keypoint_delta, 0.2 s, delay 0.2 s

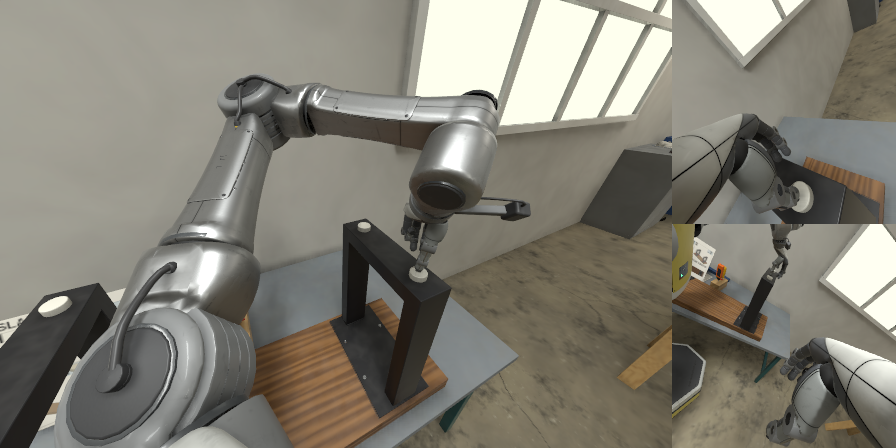R 522 252 -212, 0 100 0, -15 0 99, 68, tips 12 8 134, 24 93 135, 7 93 135, -12 94 131. L 168 278 358, -1 100 2, -22 2 -97, 45, tips 14 -20 134, 26 -81 135, 7 -82 135, -11 -43 71. Base. Head 45 30. Camera 1415, 0 50 87, 100 0 0

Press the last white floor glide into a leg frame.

R500500500499500504500500495t500501500i500499500m500500500r500500500 L499510500499500495501499504t500500500i500500500m500500500r500500499 B500500500
